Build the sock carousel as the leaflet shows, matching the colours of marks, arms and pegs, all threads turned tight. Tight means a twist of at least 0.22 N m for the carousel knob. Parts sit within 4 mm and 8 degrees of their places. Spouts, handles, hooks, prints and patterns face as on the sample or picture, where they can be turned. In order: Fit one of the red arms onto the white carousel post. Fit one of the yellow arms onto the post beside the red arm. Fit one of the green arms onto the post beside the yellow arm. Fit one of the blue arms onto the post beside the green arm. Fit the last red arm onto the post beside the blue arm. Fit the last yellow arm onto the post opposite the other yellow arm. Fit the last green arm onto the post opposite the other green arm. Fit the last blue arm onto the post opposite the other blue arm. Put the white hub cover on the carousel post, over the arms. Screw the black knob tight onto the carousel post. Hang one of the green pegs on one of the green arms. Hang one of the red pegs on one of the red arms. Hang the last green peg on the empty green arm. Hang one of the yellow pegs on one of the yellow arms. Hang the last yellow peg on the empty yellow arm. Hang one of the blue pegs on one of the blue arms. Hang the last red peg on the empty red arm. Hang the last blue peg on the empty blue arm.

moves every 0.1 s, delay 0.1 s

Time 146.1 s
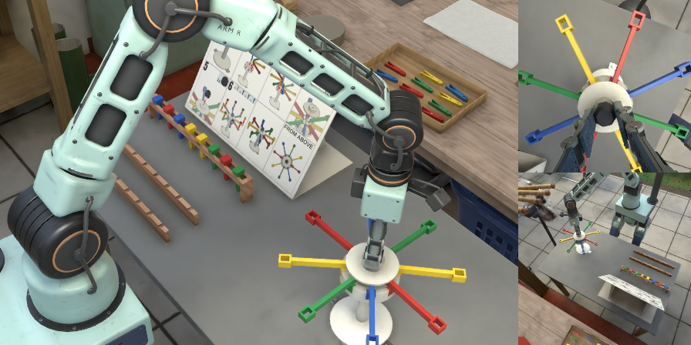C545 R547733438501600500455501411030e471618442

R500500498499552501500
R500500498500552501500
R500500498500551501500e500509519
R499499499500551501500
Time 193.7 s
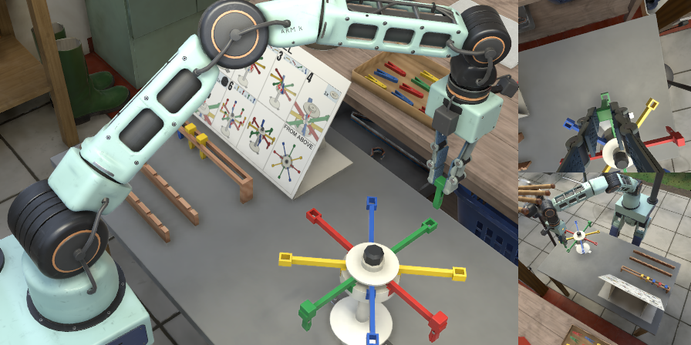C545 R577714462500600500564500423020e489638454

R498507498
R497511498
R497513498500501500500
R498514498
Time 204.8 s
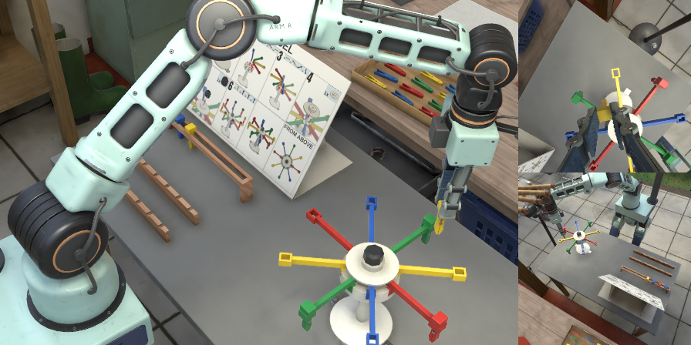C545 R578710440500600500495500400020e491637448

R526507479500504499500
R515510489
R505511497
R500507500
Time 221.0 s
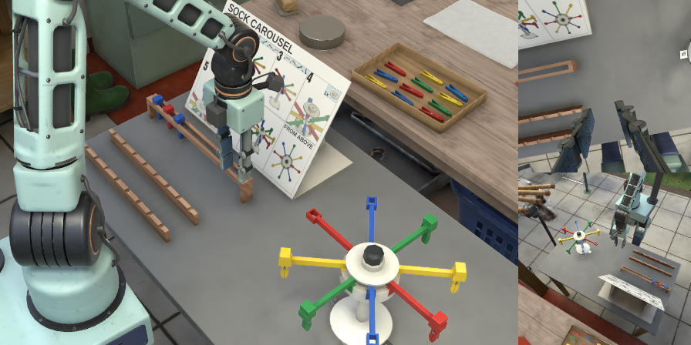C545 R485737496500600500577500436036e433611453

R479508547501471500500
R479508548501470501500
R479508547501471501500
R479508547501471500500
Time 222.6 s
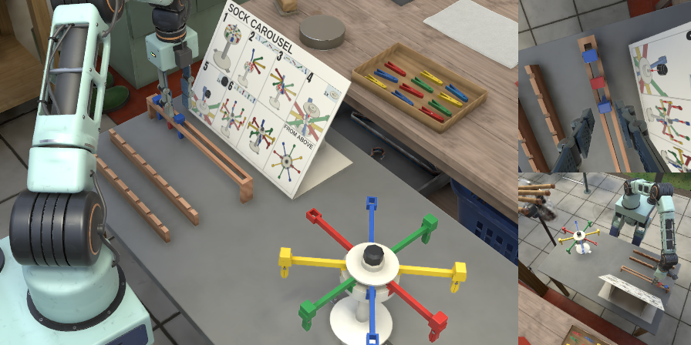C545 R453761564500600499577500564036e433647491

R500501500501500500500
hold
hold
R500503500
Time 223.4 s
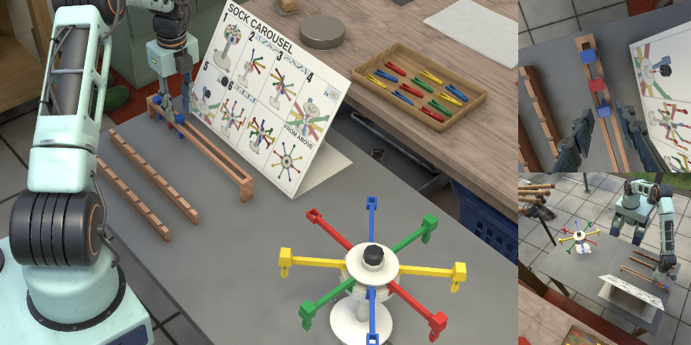C545 R453764564500600500577500564037e434649492

R500507501
R500503500
hold
hold
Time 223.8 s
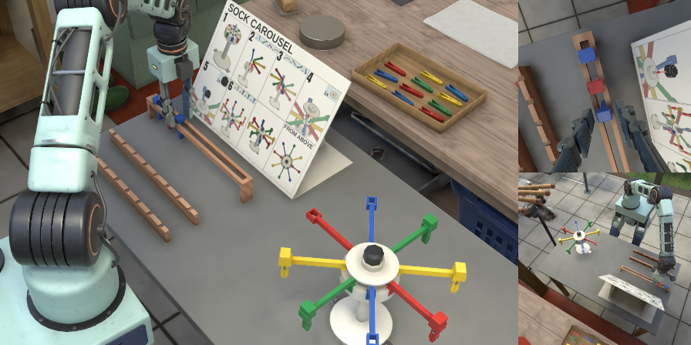C545 R453767564500600500577500564036e434650492

hold
R500500500500500500464
hold
hold
hold
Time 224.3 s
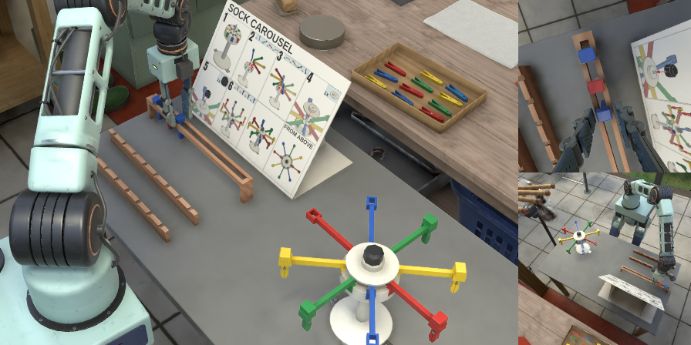C545 R453767564500600500577500564022e434650492

hold
hold
hold
hold
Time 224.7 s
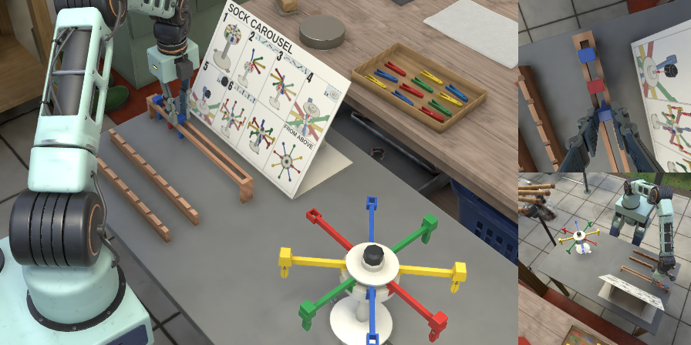C545 R453767564500600500577500564020e434650492

R500493500e496497499
R500484500
R500470500
R501459500
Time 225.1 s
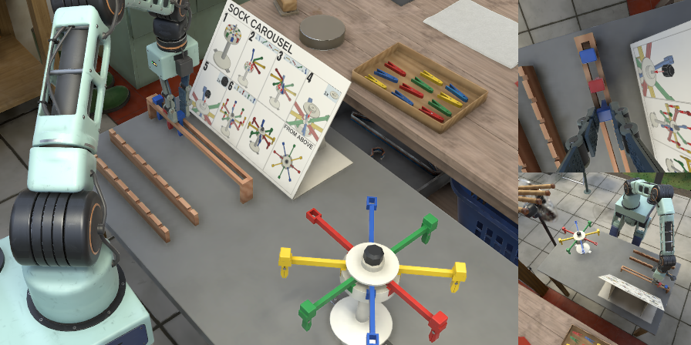C545 R452762564500600500577500564020e433646490

R502450497
R504448493
R509449484499502500500
R514454475499504500500
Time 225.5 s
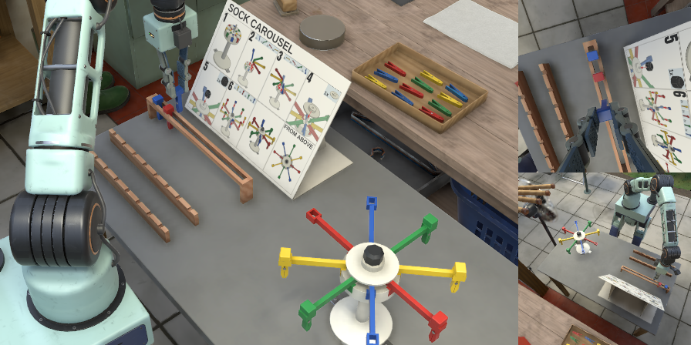C545 R454740562500600501577499564020e433634482

R518462467500505501500e501470471
R522468461499506501500
R524476457499507500500
R526483454499507500500
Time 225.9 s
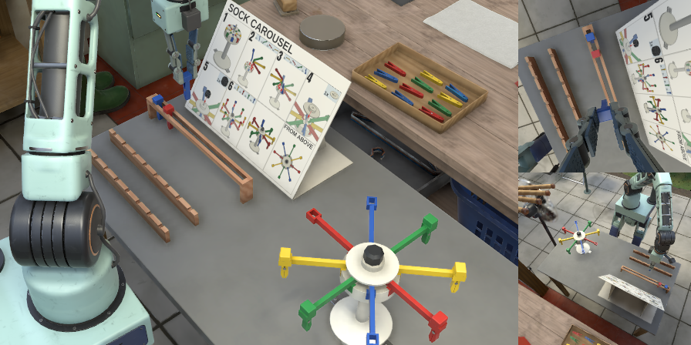C545 R463724547500600501582500557020e434620468

R525489453499507500500
R526491453499507500500
R527493452499507500500
R528494451499508500500
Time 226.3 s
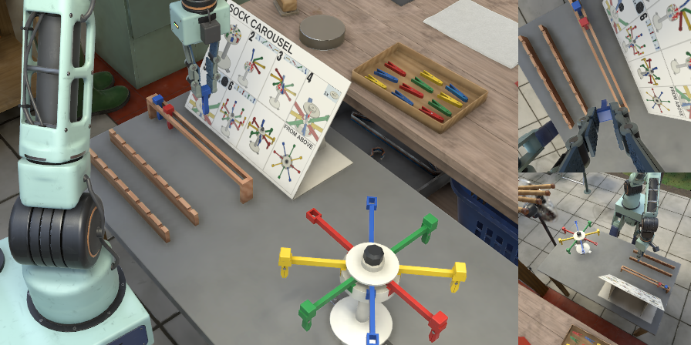C545 R474719526500600501588500548020e437612453

R527495451499508500500
R526495453499507500500
R527494452499507500500
R527494451499507500500
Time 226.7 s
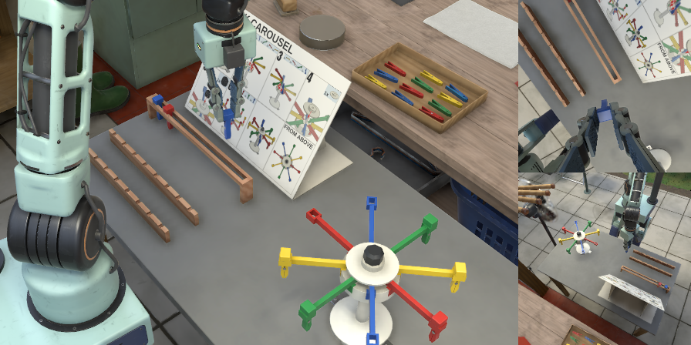C545 R487717505500600501593500537020e439606441

R527494451499507500500
R527495452499507500500
R527495452499508500500
R526494452499507500500
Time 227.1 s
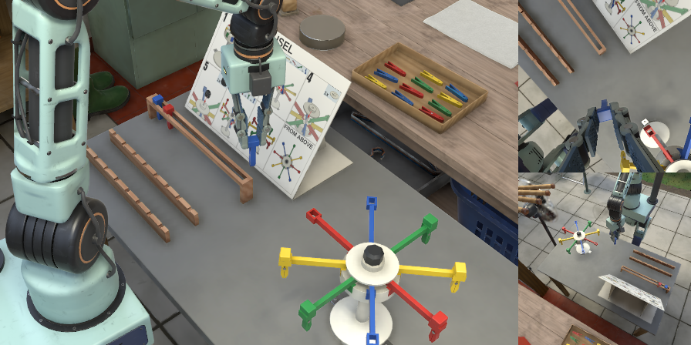C545 R499714483499600501596500527020e440604431

R527494451500507499500
R527495452500507499500
R526494454499507500500e502499495
R527494452499508500500e504500499
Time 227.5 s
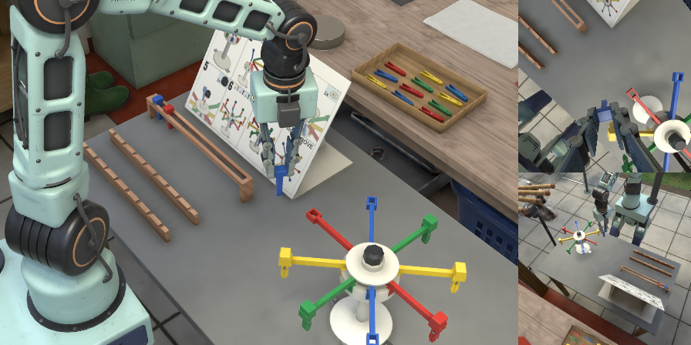C545 R511712462500600501599500516020e441603425

R527495452499507500500
R527495452499507500500
R528494452499508499500
R527494453499508499500
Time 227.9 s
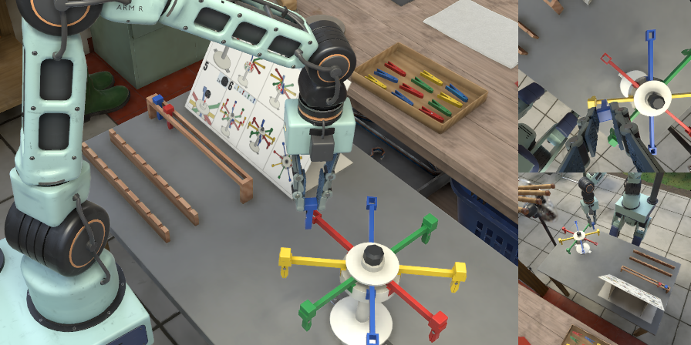C545 R523709440499600501600501505020e445604426

R527495452500507500500
R527496452500506500500
R527497452499505499500
R526500454499504499500
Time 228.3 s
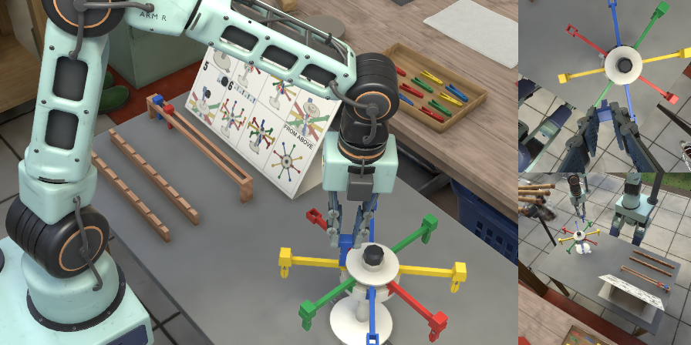C545 R535707419499600501600501494020e455607428

R522508461
R518515469
R510517483499501499500e518508504
R503515495e509505505
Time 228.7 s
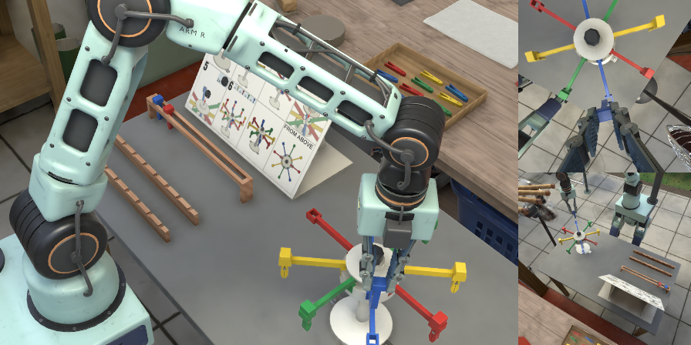C545 R544711403499600501600501492020e467611429

R499509500
R499503500
R500500500
hold
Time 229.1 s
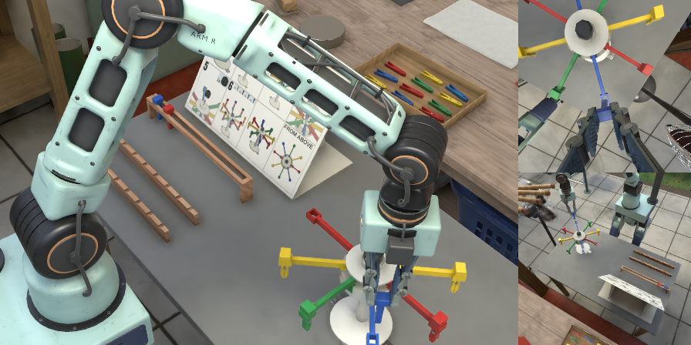C545 R544714403500600500600500491020e467611430

hold
R499503499
R499508497
R499511496
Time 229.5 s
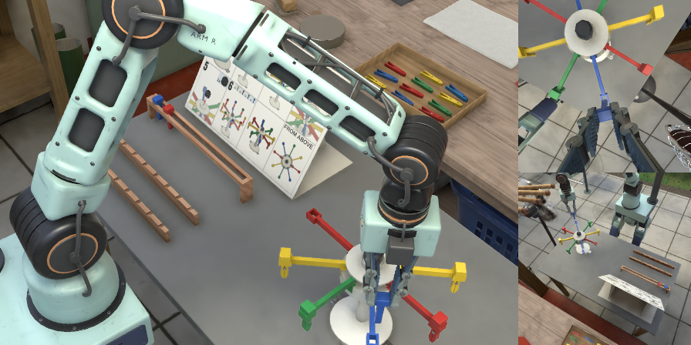C545 R544715403500600500600500491020e468612430

R499513495
R499514497
R500514499
R500514500
